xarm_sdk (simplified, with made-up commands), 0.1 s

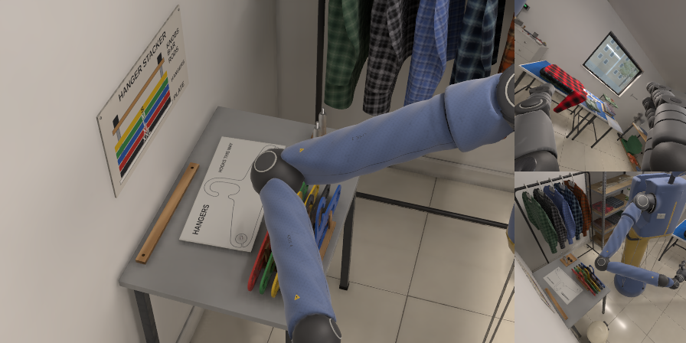R 565 71 1278, -37 92 14, 76 21 62, 152, tips 0 -92 177, 15 90 178, -15 90 178. Base. Camera 1211 302 2504, -45 -55 -71, -75 66 -3
arm.set_servo_cartesian([564.5, 71.0, 1277.8, 77.1, -50.4, -148.2])
arm.set_gripper_position(850)
arm.move_thumb(0.0, -91.8, 176.7)
arm.move_index(15.2, 90.2, 178.2)
arm.move_middle(-15.2, 90.2, 178.2)
base.move(0.0, 0.0, 0.0)

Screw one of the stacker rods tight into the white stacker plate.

arm.set_servo_cartesian([534.9, 41.4, 1254.3, 73.3, -45.4, -147.6])
arm.move_thumb(0.0, -91.7, 176.7)
arm.move_index(15.2, 90.1, 178.2)
arm.move_middle(-15.2, 90.1, 178.2)
base.move(0.0, 0.2, 0.0)
